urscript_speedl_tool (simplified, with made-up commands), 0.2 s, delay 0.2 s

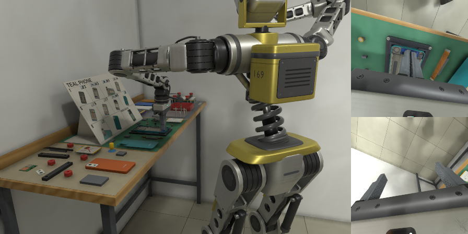R 392 131 1267, 0 100 0, -93 0 -36, 110. L -69 382 1213, 0 100 -1, -29 -1 -96, 2. Base. Camera 410, -1 27 96, 100 3 0

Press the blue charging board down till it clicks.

right: speedl(in_tool([0.000, 0.000, 0.000, 0.00, 0.00, 0.00]), a=5)
right: rq_move(0)
left: speedl(in_tool([0.001, -0.002, 0.017, 0.00, 0.00, 0.00]), a=5)
left: rq_move(241)
set_base([0.000, 0.000, 0.00])
